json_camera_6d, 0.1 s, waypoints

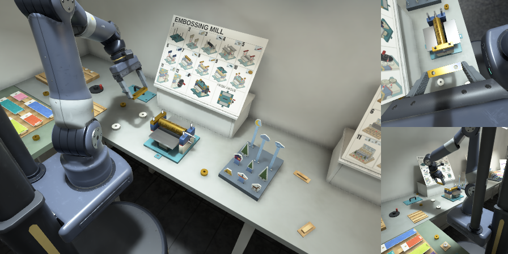R -207 -145 932, 38 83 41, -51 56 -66, 84. Base. Camera 702, 5 -75 -66
{"arm": {"position": [-0.207, -0.145, 0.932], "rotation": [0.773, -0.041, -0.633, -0.508, 0.556, -0.657], "gripper": 0.084}, "base": [0.000, 0.000, 0.000]}

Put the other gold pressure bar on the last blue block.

{"arm": {"position": [-0.160, -0.139, 0.893], "rotation": [0.778, -0.057, -0.625, -0.493, 0.562, -0.665], "gripper": 0.073}, "base": [0.000, 0.000, 0.000]}
